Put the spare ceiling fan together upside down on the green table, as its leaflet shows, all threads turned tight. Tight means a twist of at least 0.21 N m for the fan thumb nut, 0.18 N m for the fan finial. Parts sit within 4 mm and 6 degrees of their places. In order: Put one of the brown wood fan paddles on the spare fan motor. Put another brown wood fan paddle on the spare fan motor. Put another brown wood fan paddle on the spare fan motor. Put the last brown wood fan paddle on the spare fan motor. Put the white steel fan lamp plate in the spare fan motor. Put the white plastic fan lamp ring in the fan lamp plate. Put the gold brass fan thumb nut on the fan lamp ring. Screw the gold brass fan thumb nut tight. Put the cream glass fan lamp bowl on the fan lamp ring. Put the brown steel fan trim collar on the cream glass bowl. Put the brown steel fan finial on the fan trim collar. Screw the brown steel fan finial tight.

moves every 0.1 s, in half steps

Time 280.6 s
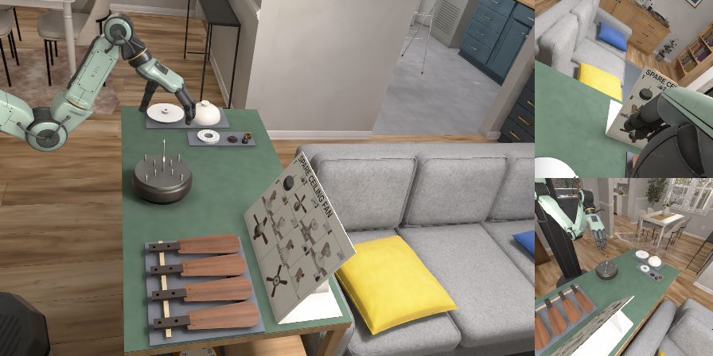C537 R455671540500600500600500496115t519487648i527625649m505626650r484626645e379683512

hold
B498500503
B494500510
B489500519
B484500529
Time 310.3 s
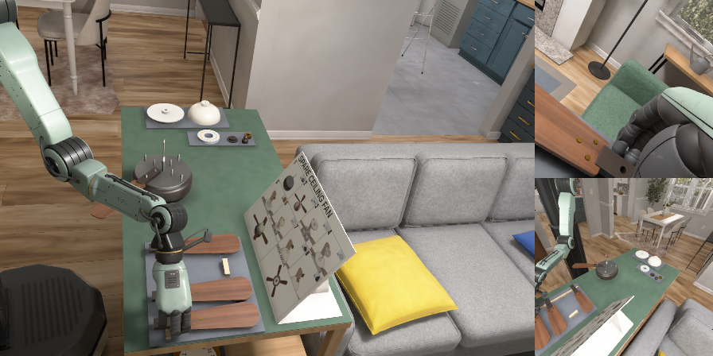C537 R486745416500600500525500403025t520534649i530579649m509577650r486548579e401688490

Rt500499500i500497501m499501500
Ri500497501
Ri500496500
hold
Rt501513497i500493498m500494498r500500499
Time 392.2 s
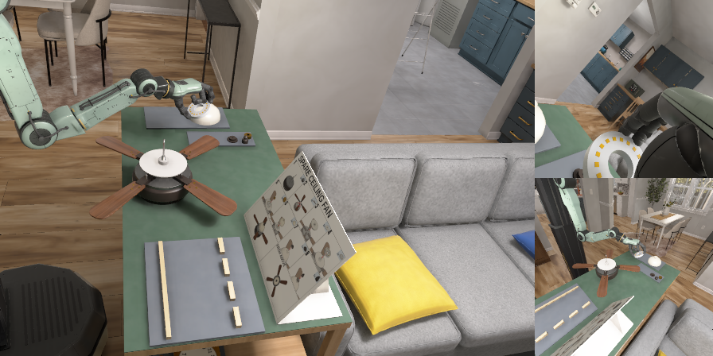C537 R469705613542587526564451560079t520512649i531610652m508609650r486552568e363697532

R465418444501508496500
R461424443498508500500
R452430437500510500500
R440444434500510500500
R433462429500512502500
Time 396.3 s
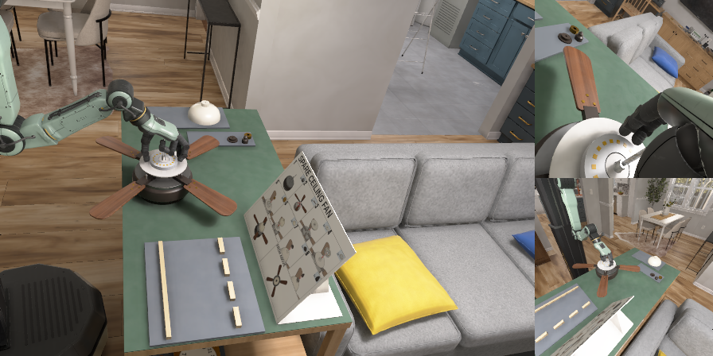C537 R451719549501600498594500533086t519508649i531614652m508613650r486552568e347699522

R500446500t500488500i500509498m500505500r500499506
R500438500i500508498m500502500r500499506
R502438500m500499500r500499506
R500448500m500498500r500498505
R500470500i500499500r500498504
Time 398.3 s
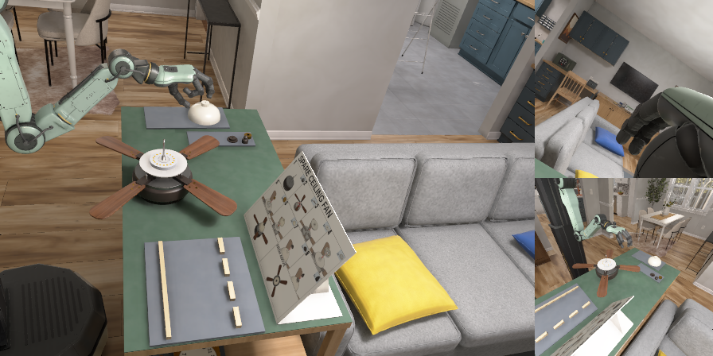C537 R474677581552583522581444518057t520520649i531597650m508594649r486548579e357698527

R561458582510504500500r500500501
R560464584508502502500
R560472584508502502500m500501500
R562478586510502502500
R562486586507504504500
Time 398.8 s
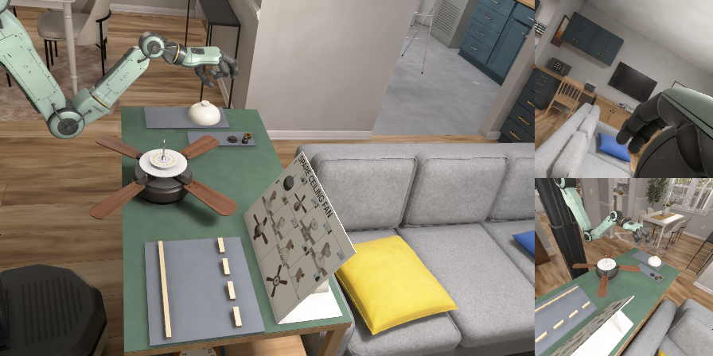C537 R489669603551582526582445512063t519515649i531597650m509597650r486548580e379692542

R564492587504504511500
R564496587501502516500
R559498578494502521500
R553498568490504527500
R547496561488504528500
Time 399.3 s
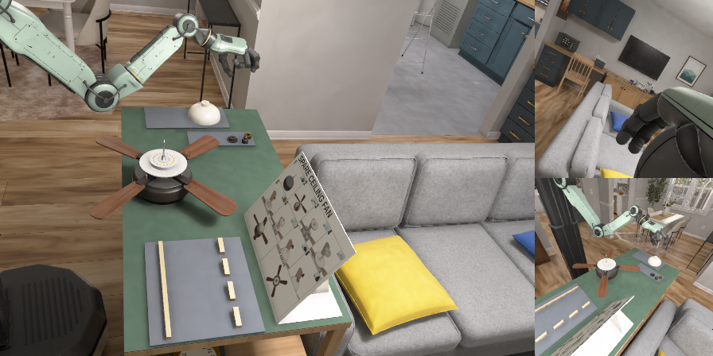C537 R507668626534592521592463510063t519515649i531597650m508597650r486548580e400676561

R542496556486502526500
R538498551486502526500
R534498544489502522500
R530498535490502518500
R526500532488502518500
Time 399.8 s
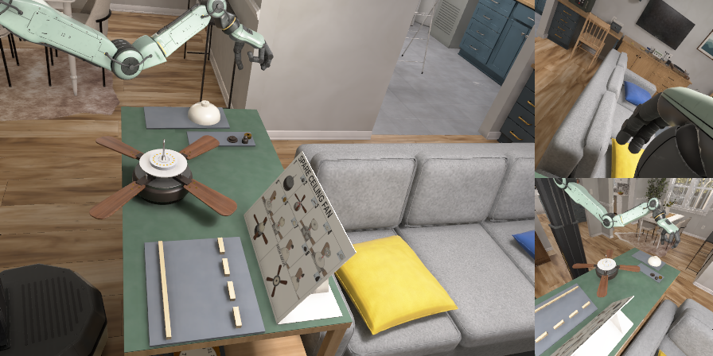C537 R515668639514599509598485511063t519515649i531597650m508597650r486548580e415653575

R524500530490502516500
R521500525491502512500
R518500520494502511500
R516500520494502511500
R513500517494500509500
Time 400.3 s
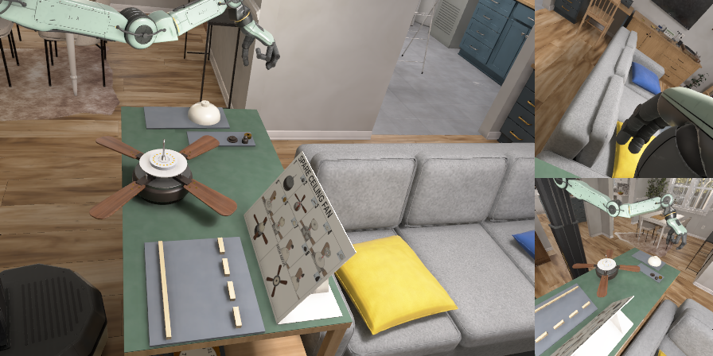C537 R520668645502600501599498510063t519515649i531597650m508597650r486548580e423630583

R506498509497500505500
hold
hold
hold
hold
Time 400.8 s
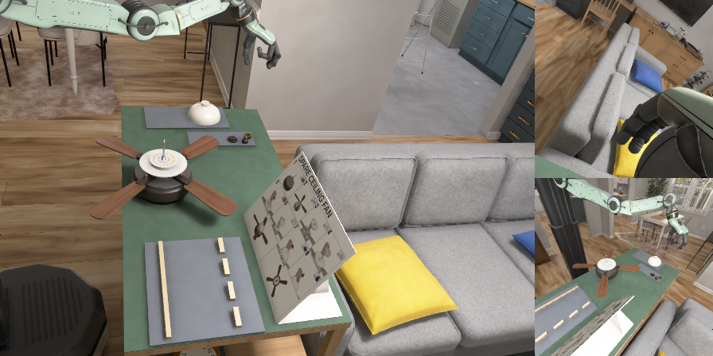C537 R520668646500600500599500510063t519515649i531597650m508597650r486548580e425624585

R500506500
R500514500e500518500
R500522500e500528500
R500530500e500534500
R500534500e500536500
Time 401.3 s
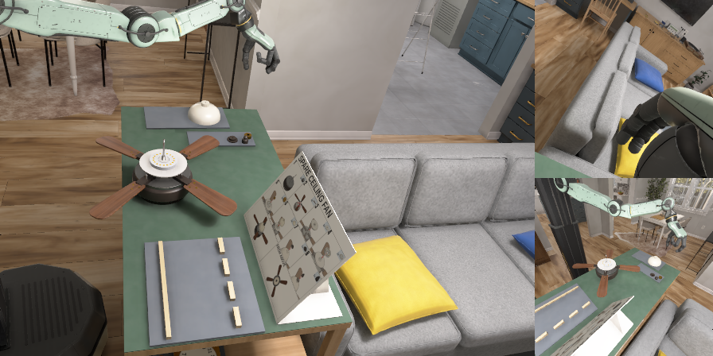C537 R520673646500600500599500510063t519515649i531597650m508597650r486548580e425630585

R498546500e498544500
R500552500e498546500
R500556500e498548500
R500546500e500546500
R500544500e500546500
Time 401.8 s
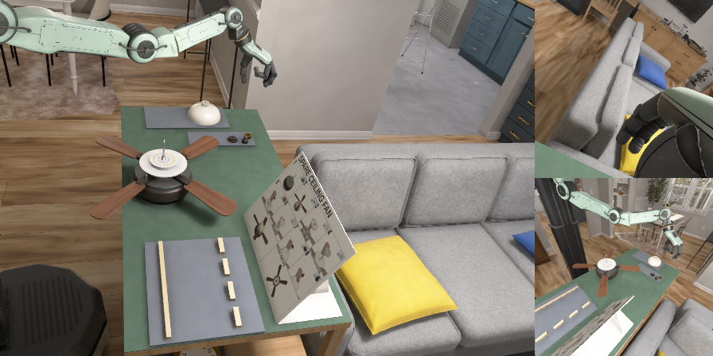C537 R520688646500600500599500510063t519515649i531597650m508597650r486548580e425642585

R500544500e500544500
R500542500e500544500
R500544500e500544500
R500542500e500544500
R500542500e500544500
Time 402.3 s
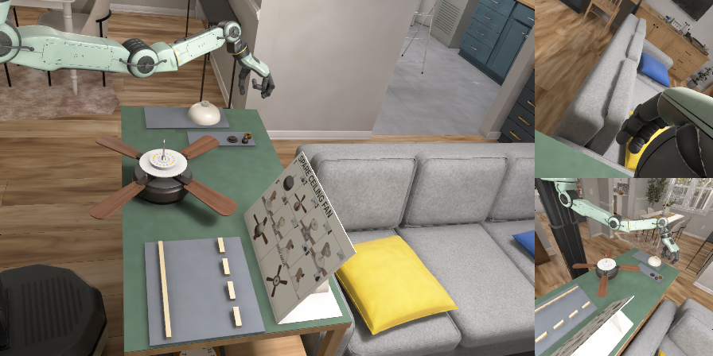C537 R520699646500600500599500510063t519515649i531597650m508597650r486548580e425654585

R500542500e500544500
R500544500e500544500
R500544500e500546500
R500544500e500546500
R500546498e500546500
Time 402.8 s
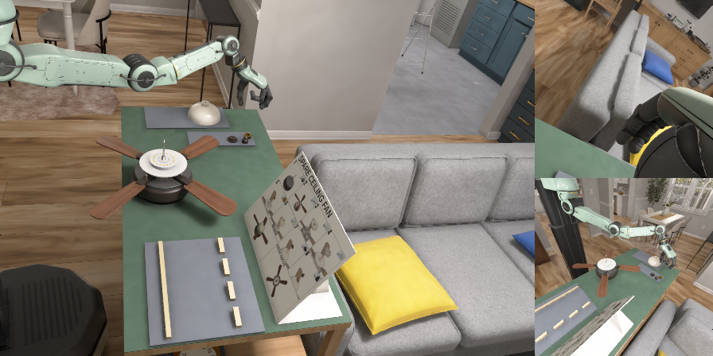C537 R520711646500600500599500510063t519515649i531597650m508597650r486548580e425667585

R500546498e500546500
R500546500e500546500
R500542500e500544500
R500542500e500544500
R500544500e500544500
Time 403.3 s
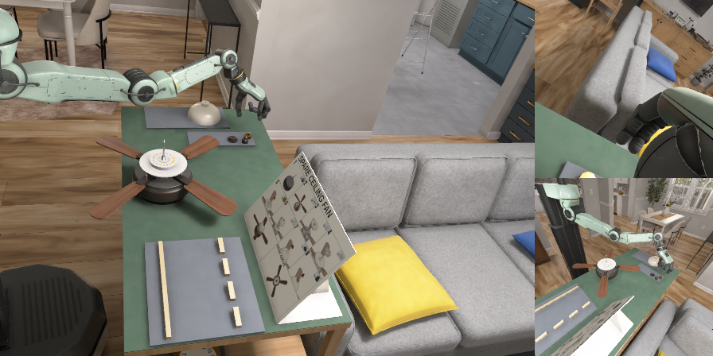C537 R520725646500600500599500510063t519515649i531597650m508597650r486548580e425679584

R500544500e500544500
R500544500e500544500
R500542500e500544500
R500536500e500542500
R500528500e500538500
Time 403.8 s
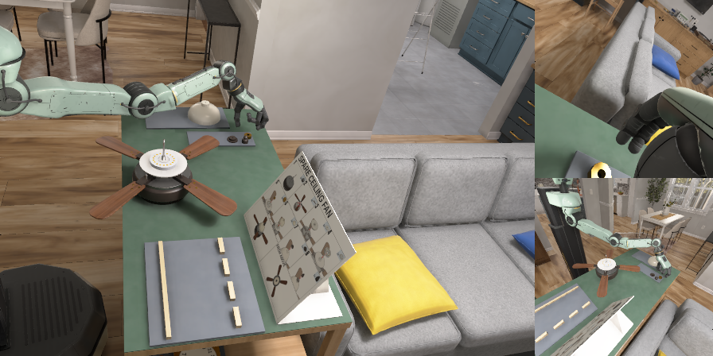C537 R520736646500600500599500510063t519515649i531597650m508597650r486548580e425691585

R498520500e500526500
R498512500e500512500
hold
R500502500
hold
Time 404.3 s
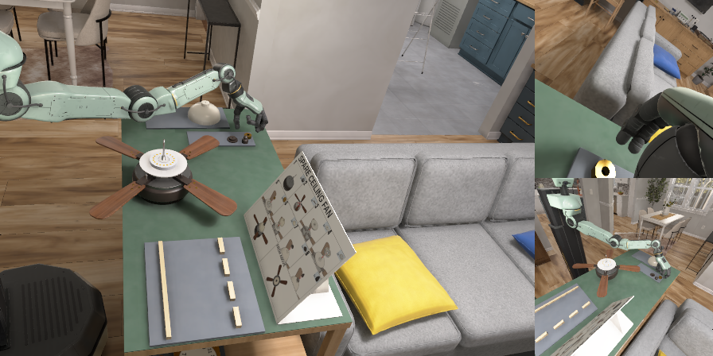C537 R520738646500600500599500510063t519515649i531597650m508597650r486548580e425695585

hold
R504516503t500501500i500499500m500499500
R507530506t500505500i500495500m500496500
R507536506m500495500
R505532503t500504500i500495500m500495500
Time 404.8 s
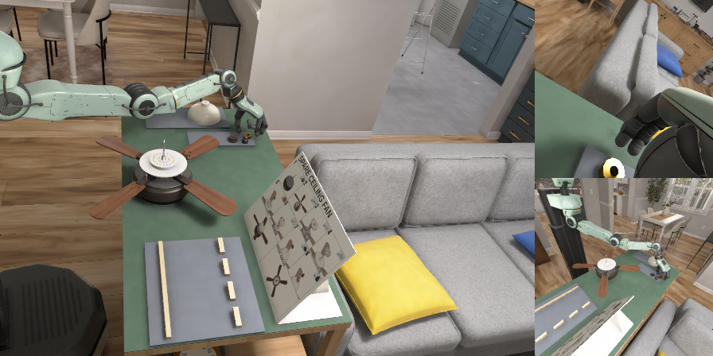C537 R521744647499600500599501510054t519519649i531593650m508593650r486548580e425692585

R504526501t500504500i500495500m500495500
R502518500t500504500i500495500m500495500
R500510500t500500499i500499500m500499500
Rt500508498i500496499m500496499r500500498
Rt501517497i499492499m499492498r500500496
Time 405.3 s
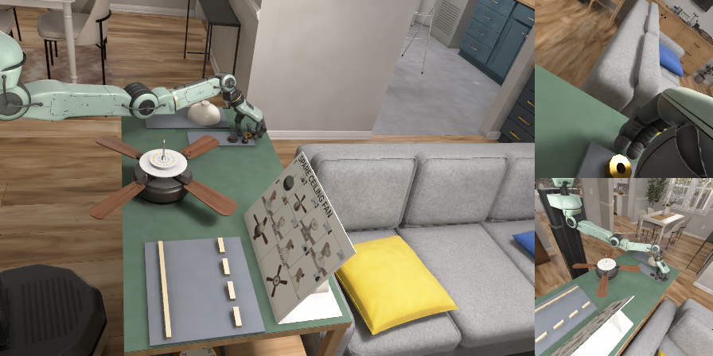C537 R522747647500600500599500510042t520526648i530587649m508587649r486548579e425692585

Rt502522496i499489498m499490497
Rt500495501i500501500m500501501r500500502
Rt499491502i501503501m501504502
Rt499498501i500500501m500501501r500500502
Rt500511498i500494499m500495498r500500497
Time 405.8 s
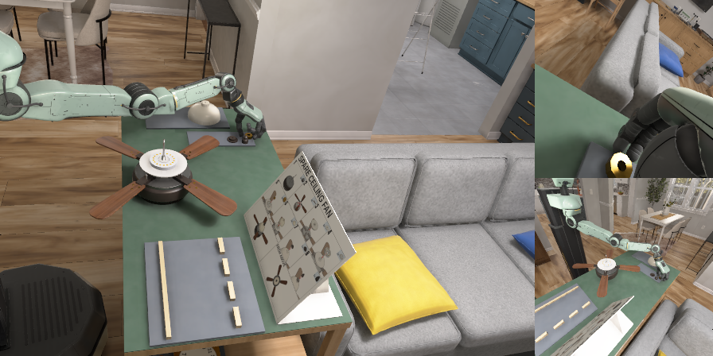C537 R522747647500600500599500510033t520531648i530583650m508584649r486548579e425692585

Rt501517496i499491498m500492497
Rt501514497m500493499r500500496
Ri499493499r500500497
Rm500494499r500500497
R500500500t501511497i499492498m500493498r500501497
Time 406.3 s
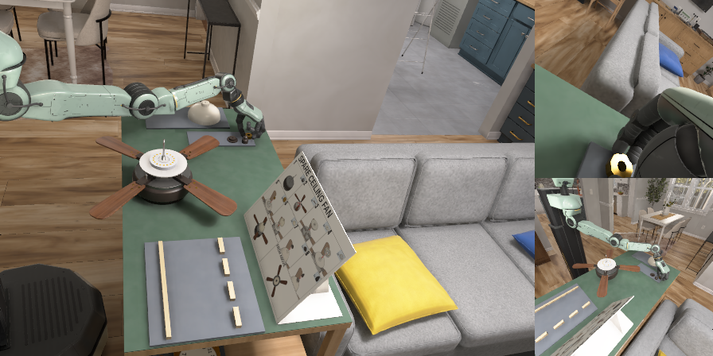C537 R522747647500600500599500510024t520537647i530580649m508580649r486548573e425692585

R500496500t501513497m500493498r500501497
R500490500r500501497
R500480500
R500474500r500501497
R500470500
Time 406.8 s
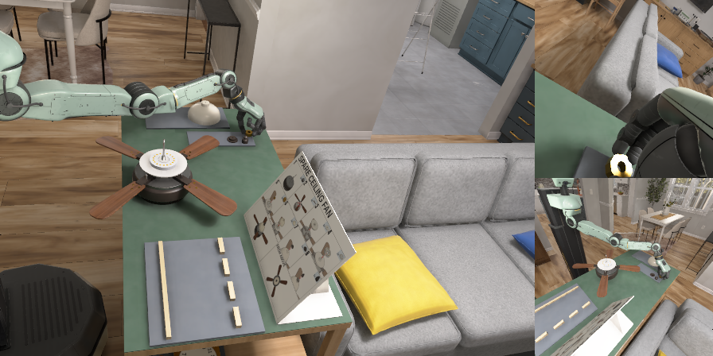C537 R522743647500600500599500510023t520537648i530579649m508579649r486550569e426691585

R500472500
R498482500i500493499r500502499
hold
Rt502514496i499492498m499492498
hold
